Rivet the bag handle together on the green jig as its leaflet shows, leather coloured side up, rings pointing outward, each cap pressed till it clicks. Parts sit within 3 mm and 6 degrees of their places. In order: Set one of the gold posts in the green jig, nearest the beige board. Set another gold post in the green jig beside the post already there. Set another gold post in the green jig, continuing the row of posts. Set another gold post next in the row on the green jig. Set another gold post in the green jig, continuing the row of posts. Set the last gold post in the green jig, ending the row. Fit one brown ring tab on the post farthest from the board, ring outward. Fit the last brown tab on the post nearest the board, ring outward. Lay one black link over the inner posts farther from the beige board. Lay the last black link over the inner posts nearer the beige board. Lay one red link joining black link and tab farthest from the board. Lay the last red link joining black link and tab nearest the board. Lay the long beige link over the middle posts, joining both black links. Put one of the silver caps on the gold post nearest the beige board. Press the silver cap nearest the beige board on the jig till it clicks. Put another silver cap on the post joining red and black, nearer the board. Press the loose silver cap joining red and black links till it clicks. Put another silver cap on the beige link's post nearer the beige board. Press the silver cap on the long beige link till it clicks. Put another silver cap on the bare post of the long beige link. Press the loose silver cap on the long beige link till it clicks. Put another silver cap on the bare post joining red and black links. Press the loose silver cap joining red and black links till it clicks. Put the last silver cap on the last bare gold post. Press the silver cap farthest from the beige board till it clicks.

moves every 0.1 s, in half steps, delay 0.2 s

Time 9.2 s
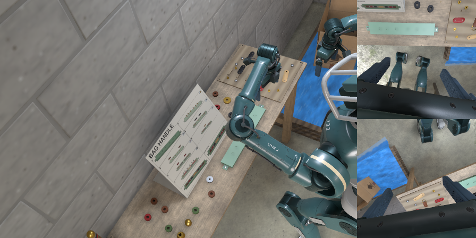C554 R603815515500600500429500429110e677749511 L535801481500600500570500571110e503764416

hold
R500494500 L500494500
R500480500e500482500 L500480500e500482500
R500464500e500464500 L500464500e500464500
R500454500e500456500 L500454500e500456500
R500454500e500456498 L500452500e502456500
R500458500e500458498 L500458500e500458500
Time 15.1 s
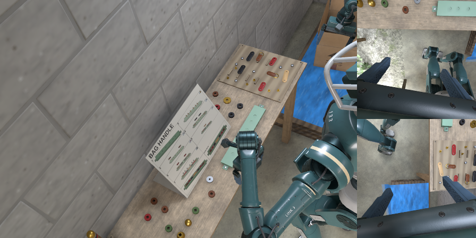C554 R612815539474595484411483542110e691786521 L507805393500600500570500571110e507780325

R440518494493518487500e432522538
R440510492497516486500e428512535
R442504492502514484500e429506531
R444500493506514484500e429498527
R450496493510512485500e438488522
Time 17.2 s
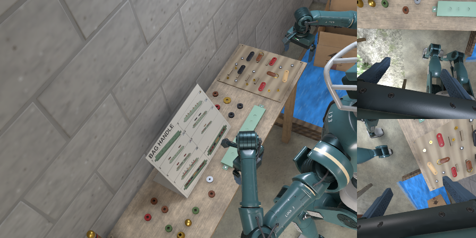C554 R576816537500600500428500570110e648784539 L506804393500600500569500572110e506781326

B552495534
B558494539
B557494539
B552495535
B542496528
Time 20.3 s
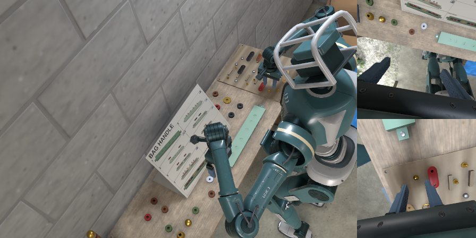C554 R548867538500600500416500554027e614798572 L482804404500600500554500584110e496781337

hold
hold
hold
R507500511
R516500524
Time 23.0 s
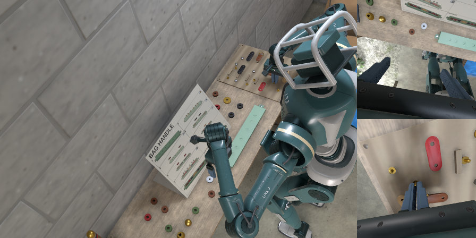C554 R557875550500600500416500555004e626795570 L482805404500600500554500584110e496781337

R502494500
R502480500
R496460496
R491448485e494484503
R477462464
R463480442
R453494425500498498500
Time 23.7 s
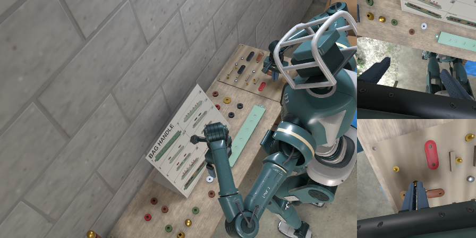C554 R556866548499600500416499555004e624793571 L482804404500600500554500584110e495781337

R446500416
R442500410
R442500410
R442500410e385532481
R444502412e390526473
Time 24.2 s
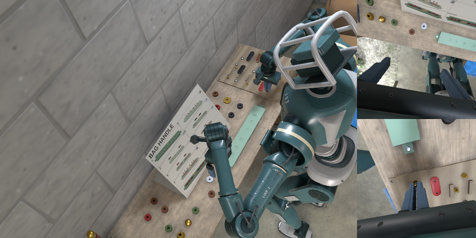C554 R543865528500600500416500554004e603801572 L482804404500600500554500584110e495781337

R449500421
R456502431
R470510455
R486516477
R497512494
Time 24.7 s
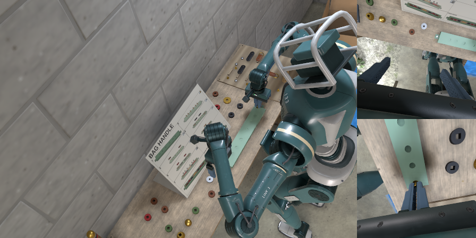C554 R528865504500600500416500554004e573810563 L482804404500600500554500584110e495781337

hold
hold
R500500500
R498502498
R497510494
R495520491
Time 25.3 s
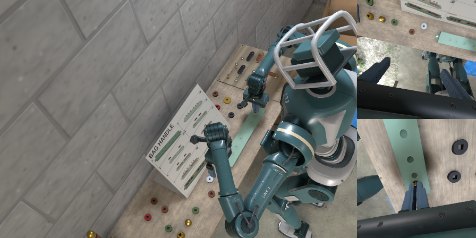C554 R527867503500600500416500554004e572811563 L482804404500600500554500584110e495781337

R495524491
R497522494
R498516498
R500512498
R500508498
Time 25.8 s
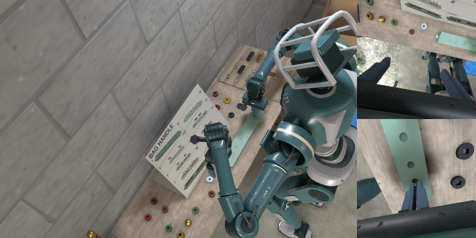C554 R526873501500600500416500554004e571814561 L482804404500600500554500584110e495781337

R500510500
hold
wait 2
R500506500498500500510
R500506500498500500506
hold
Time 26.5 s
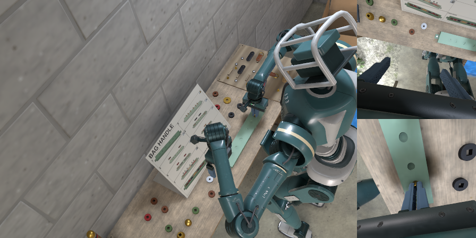C554 R526874501500600500416500554004e571814561 L482804404500600500554500584110e495781337

R502508498500500500500
R502502500
R502492500
R504474502
R507456507
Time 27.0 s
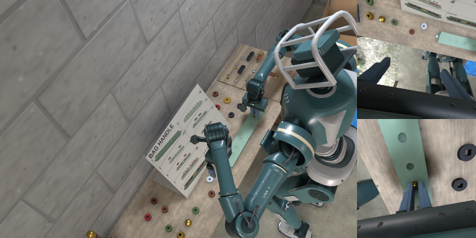C554 R526874501500600500416500554010e571814561 L482805404500600500554500584110e495781337

R518458518
R533472535
R549488553
R562496564
R569500571
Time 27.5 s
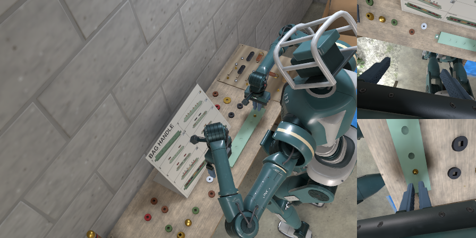C554 R531865507500600500416500554010e580808567 L482804404500600500554500584110e495781337

R569502573
R567502573
R567500571
R564502565
R551508553
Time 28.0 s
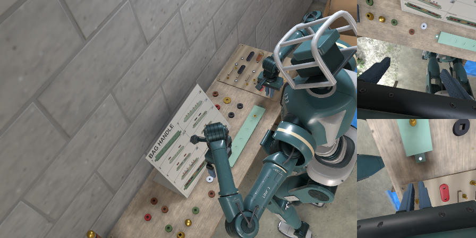C554 R550865526500600500416500554010e612799572 L482804404500600500554500584110e495781337

R535514538
R518520520
R505518507
hold
R500502500
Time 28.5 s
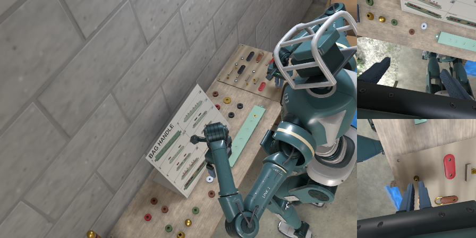C554 R560868537500600500416500554010e625795570 L482804404500600500554500584110e495781337

hold
hold
R498508502
R498518502
R498526500
R500526500
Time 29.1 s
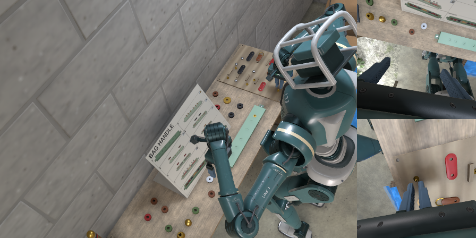C554 R560870537500600500416500554010e624796570 L482804404500600500554500584110e495781337

R500520500
R500512500
R500506500
hold
R500504500500500500490
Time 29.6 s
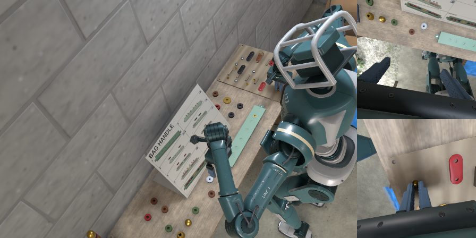C554 R560875537500600500416500554010e623797570 L482804404500600500554500584110e495781337

hold
hold
hold
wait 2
R500492500
R498478500
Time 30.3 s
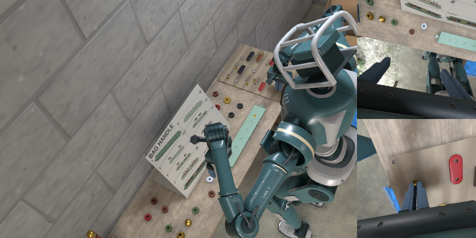C554 R560875537500600500416500554004e623797570 L482805404500600500554500584110e495781337

R495458493
R487448485
R469462465e451502511
R451484443
R437496429
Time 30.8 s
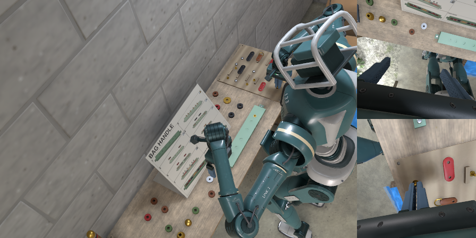C554 R556865533500600500416500554004e619796571 L482804404500600500554500584110e495781337

R429500421
R426500416
R428500419
R426500418
R429500421
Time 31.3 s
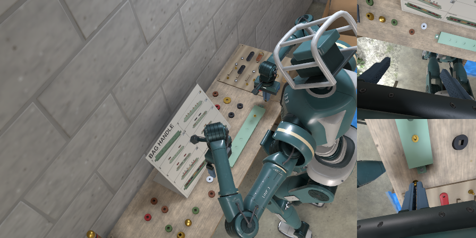C554 R537865512500600500416500554004e586807569 L482804404500600500554500584110e495781337

R439502430
R451508445
R471518467
R487522487
R496516496
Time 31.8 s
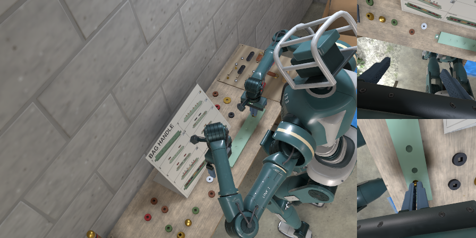C554 R522867495500600500416500554004e564813558 L482804404500600500554500584110e495781337

hold
hold
hold
R496508496
R493516491
R495518491
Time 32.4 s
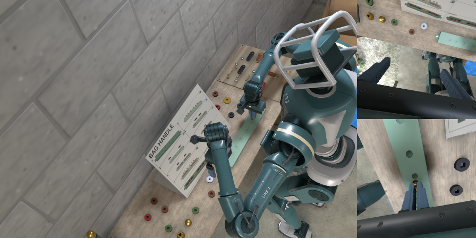C554 R522870494500600500416500554004e564814557 L482804404500600500554500584110e495781337

R496516496
R498512498
R500510498
R500510500
R500508500
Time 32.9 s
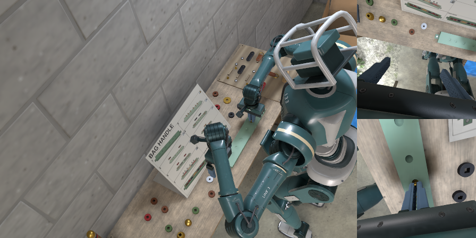C554 R521873493500600500416500554004e563816555 L482804404500600500554500584110e495781337

hold
hold
hold
R500506502500500500510
R500506502500500500506
hold
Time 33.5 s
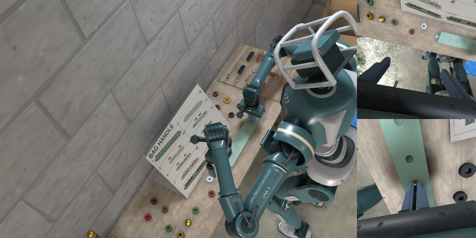C554 R521874493500600500416499554008e563816555 L482804404500600500554500584110e495781337

hold
R502502500
R502492500
R502474502
R501456508
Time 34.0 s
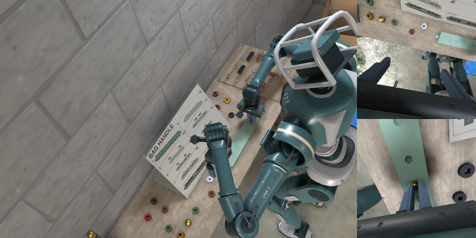C554 R521874493500600500416500554010e563816555 L482805404500600500554500584110e495781337

R502458524
R501472548
R501488570
R500494586
R501498597
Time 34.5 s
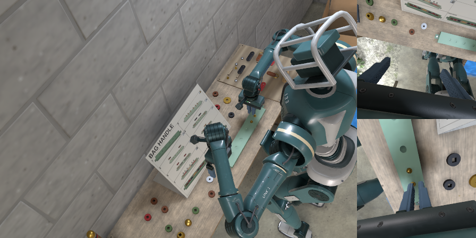C554 R521865501500600500416500554010e566811559 L482804404500600500554500584110e495781337

R500500600
R500500600
R500500600
R500500600
R500500600
